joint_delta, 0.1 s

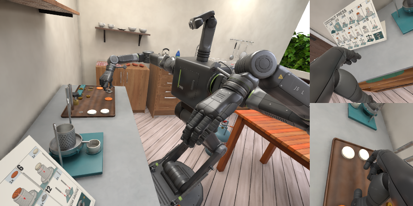R joints 36 90 -40 97 118 -57 -53, 402 -443 118, 1 0 -100, 65 76 1, 30, tips 16 16 107, 16 78 108, 6 44 74, -10 40 66, -21 39 60. L joints 98 93 -62 131 88 -85 38, 342 366 295, 0 0 -100, -100 1 0, 96, tips 15 12 123, 21 -106 124, 4 -106 125, -13 -107 122, -28 -104 102. Torso joints 273. Base. Camera 657 587 535, -50 -76 -42, -86 49 13

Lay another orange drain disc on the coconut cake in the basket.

R471505473408580477337501t500500500i499500500m500500499r500500500l500500500 L500500500500500499500500 B500500500
